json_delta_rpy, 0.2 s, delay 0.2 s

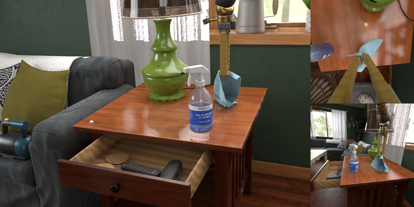R 799 616 813, 1 0 -100, 100 3 1, 4. Camera -645 274 1188, 85 41 -33, 41 -91 -7

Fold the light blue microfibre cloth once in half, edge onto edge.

{"arm": {"position": {"x": -0.2, "y": 0.1, "z": 37.0}, "grip": 0.00}}
